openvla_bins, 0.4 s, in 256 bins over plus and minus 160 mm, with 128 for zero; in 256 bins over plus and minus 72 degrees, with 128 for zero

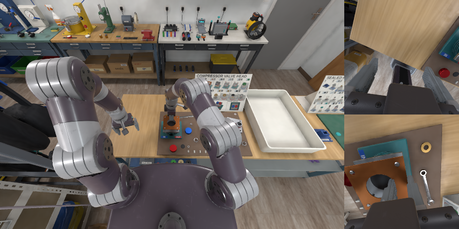R -4 15 870, -1 57 82, 1 -82 57, 24. L -248 88 715, 0 57 82, 96 -22 15, 94. Base. Head 0 55. Camera 852, 0 -57 -82

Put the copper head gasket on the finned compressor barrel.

128 134 136 128 128 128 51 128 128 128 128 128 128 255 128 128 128 128 128
